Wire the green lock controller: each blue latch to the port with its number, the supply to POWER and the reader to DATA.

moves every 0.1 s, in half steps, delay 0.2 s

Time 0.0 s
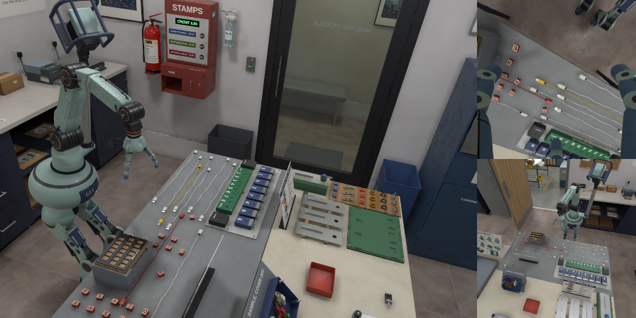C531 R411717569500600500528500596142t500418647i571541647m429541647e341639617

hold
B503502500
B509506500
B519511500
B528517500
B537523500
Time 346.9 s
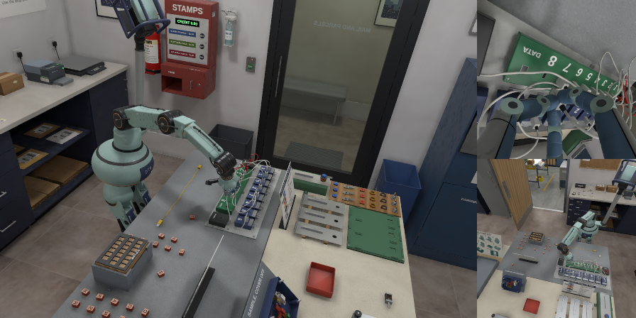C531 R513761592512588545526453585005t500494642i512503644m487504645e441690621

R500514500
R500504500
hold
hold
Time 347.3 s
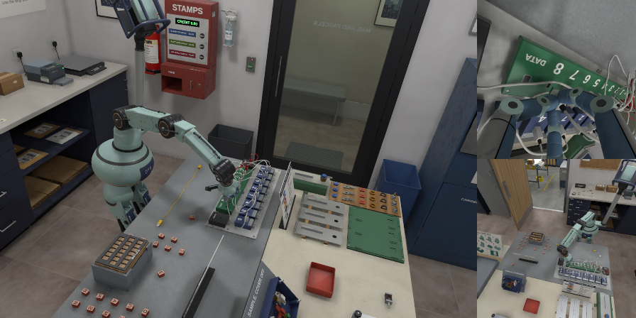C531 R513766592513588545526453584005t500494642i512503644m487504645e441692620

hold
R500508503497502503500
R501514504493504504500
R501514504
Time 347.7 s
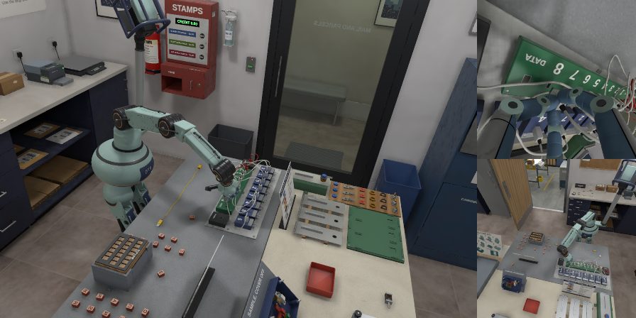C531 R513766593512589544527454585005t500494642i512503644m487504645e441691621

R500508503
R500508500
R500508500
R500508500502500499500
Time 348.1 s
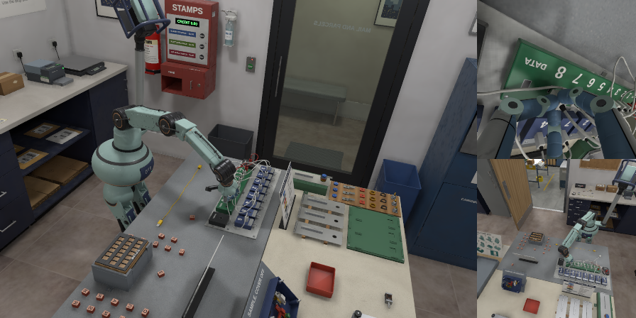C531 R513769593512590542528456585005t500494642i512503644m487504645e442690622

R500510500504500499500
R499512498506500498500
R499514498506500498500
R500518500
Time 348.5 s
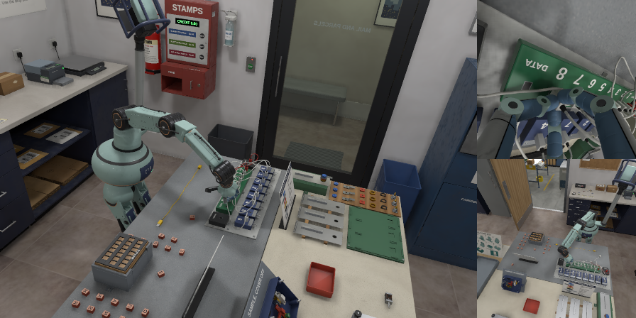C531 R513770593513589544527454584005t500495642i512503644m487504645e441692621

R501520502t500500501
hold
hold
hold
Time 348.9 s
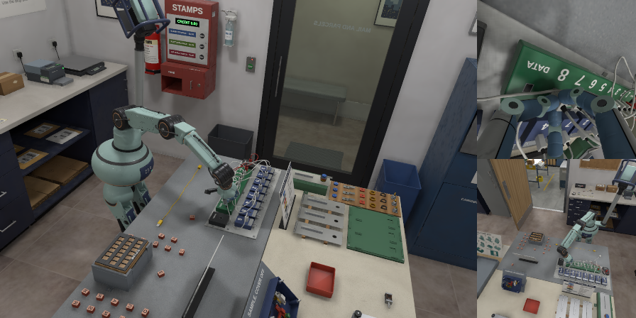C531 R513770593514588546527452584005t500495643i512504644m487505645e441693620

R501508502t500499500i469495480m531494479
R500502500500500500500i477493486m523492486
R500502500i491499496m509499496
Ri501501500m500501500
Rt500498500i502503500m498503500
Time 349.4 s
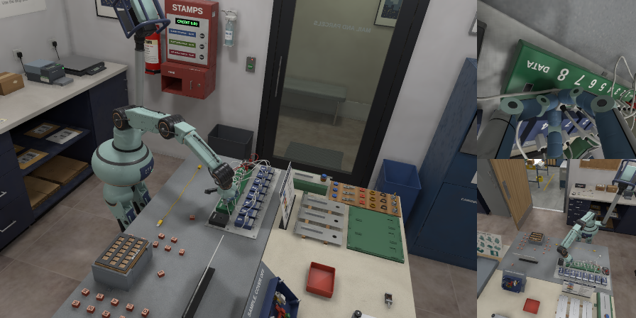C531 R513770593514588546527452584007t500493643i513503644m487504645e441693620

R500502500t500496500i503503500m497503500
Rt500489502i505506501m494505501
Rt500489503i506507502m494506502
Rt500491502i503504501m498503501
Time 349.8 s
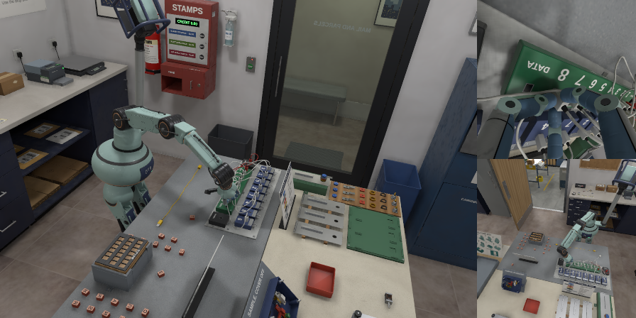C531 R513770593514588546527452584016t500489644i517507645m483507645e441693620

R498500501497500500500t500495502i500501501
R500494503483500504500
R502486506468500511500t500498501
R503482510459500513500i499500500
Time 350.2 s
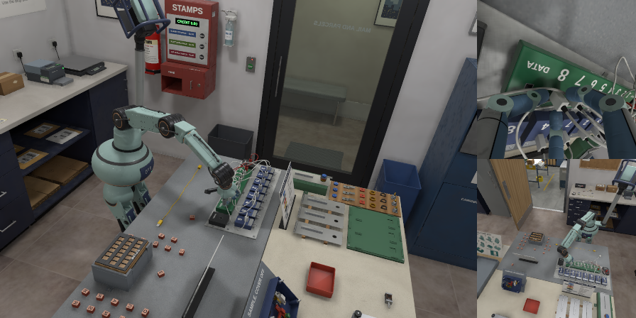C531 R512770593513590541528457586027t500480646i519510646m481510646e441689622

R503484510456500513500
R505484509456500513500
R505486509459500513500t500505500i496498500m504499500
R502492506475500508500
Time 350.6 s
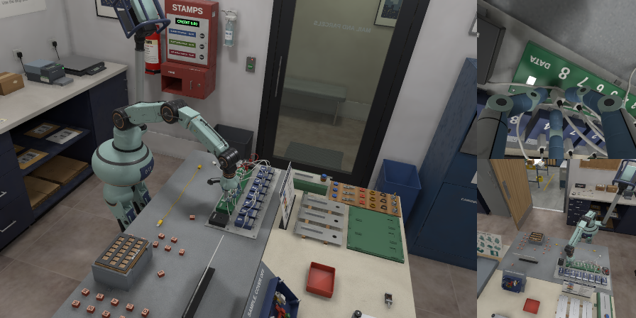C531 R513767594504599511530488595027t500479647i519510647m481510646e443675633

Rt500505500i496498500m504498500
R499502498498500501500t500505500i495498500m504498500
R500500500t500505500i496498500m503498500
Rt500505500i496497500m504498500
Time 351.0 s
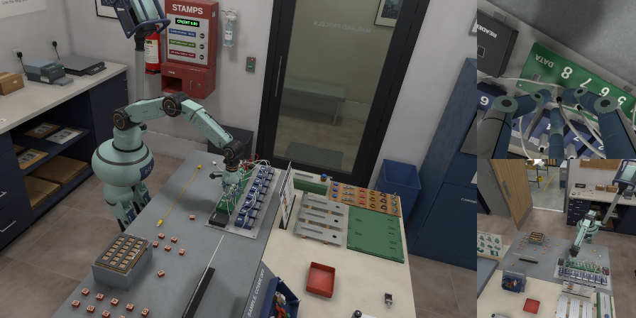C531 R513766594501600500531500595018t500484647i515508647m485509646e444672637

Ri496497500m504498500
Rt500502500i497498500m504498500
Rt500503499i497498498m502498499
Rt500508496i490495494m509495495
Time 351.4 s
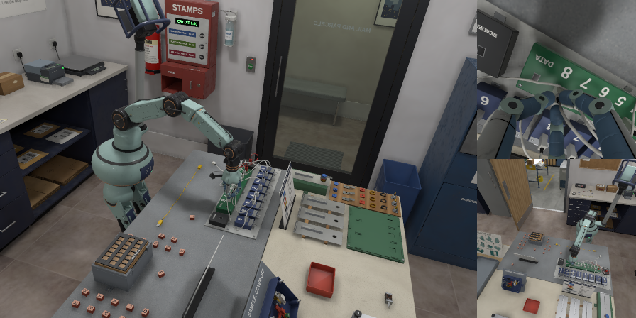C531 R513766594500600500531500595007t500489647i510505647m489506646e444672637

R500502500t500499500i499500500m502499500
R500508500t500498501
R500514500t500497502m501500501
R500522500
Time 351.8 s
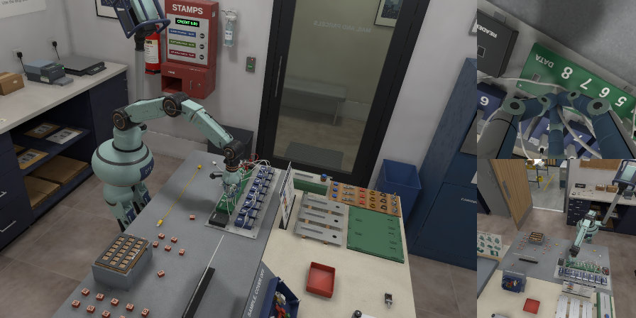C531 R513766594500600500531500595004t500491646i509504646m491505646e444672637

R500530500i500502501
R499534498
R499532498i500503502m501501501
R499536498
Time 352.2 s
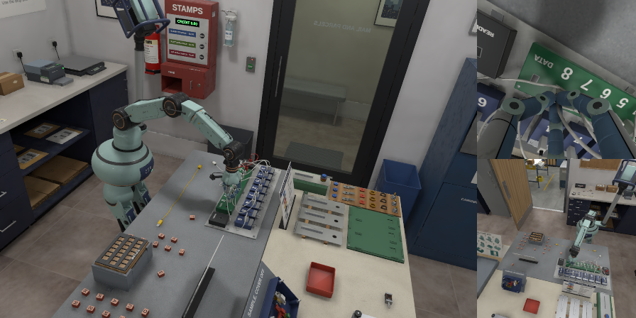C531 R513767594501600500531500595003t500490647i509503645m492504645e444673637

R499538498i500504502m501502502
Ri500505503
Rm500503503
Ri500506503
Ri500506504m500504503
Ri500507504
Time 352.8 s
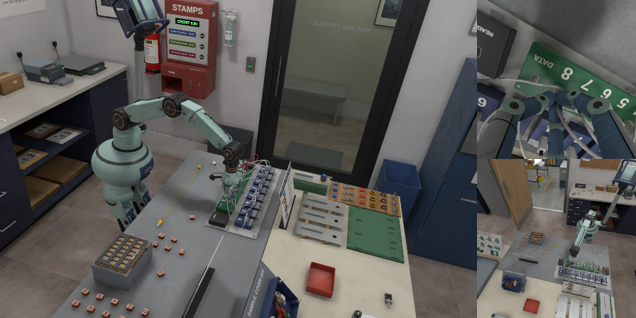C531 R513767594502600500531500595003t500490647i508503646m492504646e444673637

Rm499504503
R500540500i500508504m499504503
Ri501508504m499505503
hold
R502530499i501509504
R500510500501500502500m499505504
R501502502500500500500t500489500i512515504m488512504
R501502502i514515502m487512502
Ri515513501m486511500
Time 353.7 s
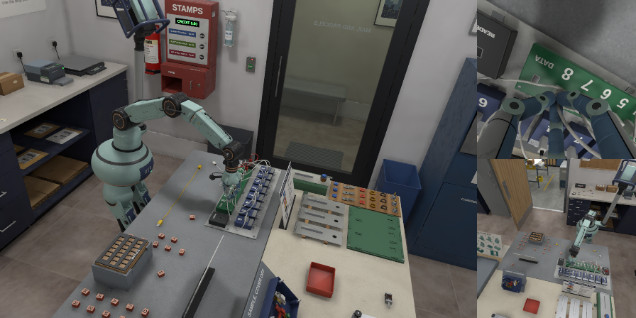C531 R513767594501600500531500595005t500489647i508506648m491506648e444672637

Ri505499498m496500498
Ri499493498m501496498
Ri497492498m503495498
R500492500
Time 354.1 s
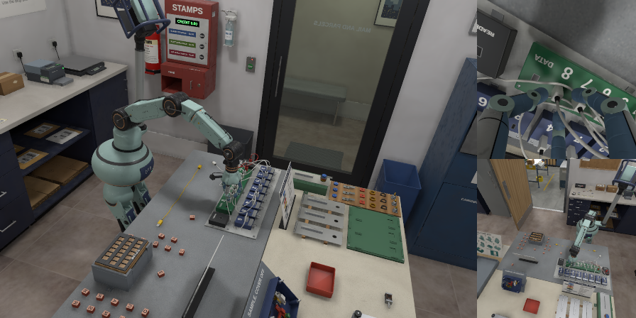C531 R513767594501600500531500595033t500479647i521517648m479515648e444672637

R500476500
R498450504500502500500
R495422509498508504500m500499500
R487414531497520513500
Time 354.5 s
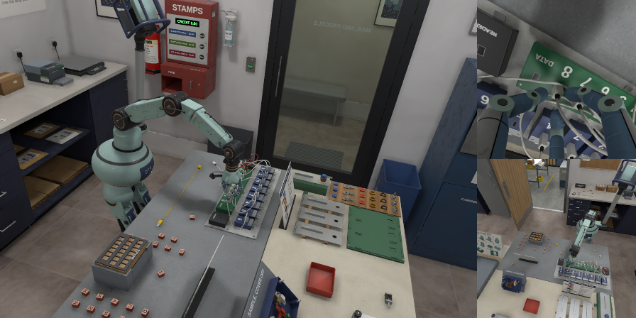C531 R513763594501600500531500595027t500479647i519511647m482511646e443669638

R473424561498536523500
R462446583497546531500
R460464590495552535500
R462480589497554537500
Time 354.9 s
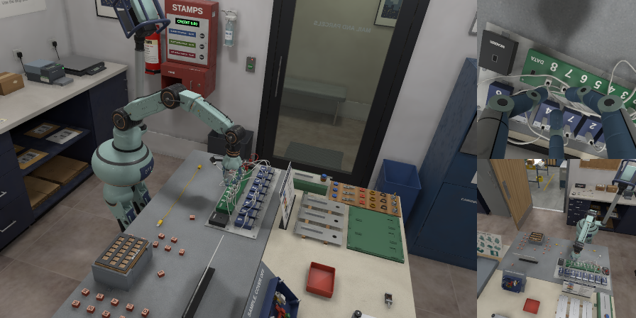C531 R509746604490600499548506587027t500479647i519511647m481510646e441661645

R462490583497554537500
R464496579497554537500
R464496576497556537500
R466496575497556537500
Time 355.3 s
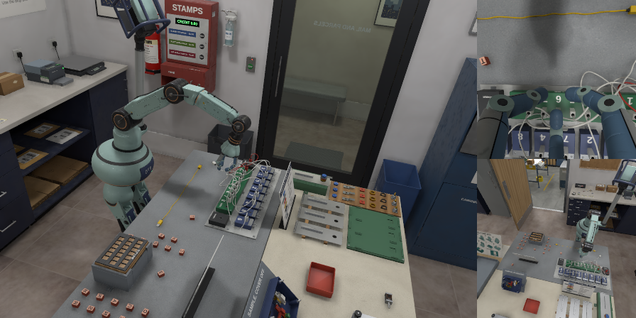C531 R500741622466594504575525562027t500479647i519511647m482510646e444662652

R467498574497556537500
R466500572497554537500
R465500571498554535500
R463500572498554535500
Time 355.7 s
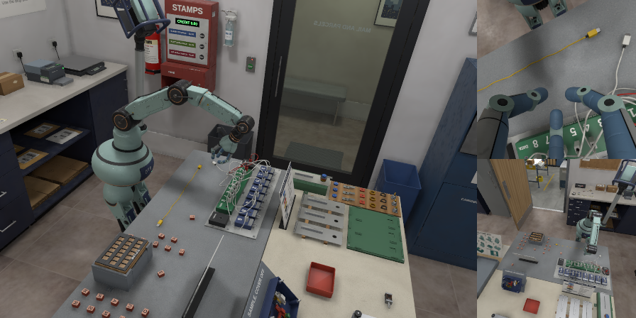C531 R492740639447582519584548527027t500479647i519511647m482510646e447665654

R463500575497556537500
R461500579495556535500
R461500582495556535500
R458500584497554534500
